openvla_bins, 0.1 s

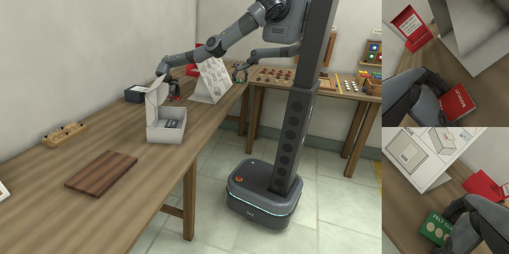R 379 -366 1968, -3 89 46, -99 -10 13, 64, tips 17 4 124, 27 84 125, 6 85 125, -16 83 121. L -107 -194 1629, 0 88 48, -38 45 -81, 68, tips 17 -2 123, 27 -85 125, 6 -88 125, -16 -86 121. Base. Camera 1395, 2 -88 -47

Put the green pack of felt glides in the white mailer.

128 128 128 128 129 127 115 128 130 128 128 125 128 128 125 128 128 125 128 128 128 128 128 128 128 123 128 126 128 128 132 128 128 131 128 128 131 128 128 128 128
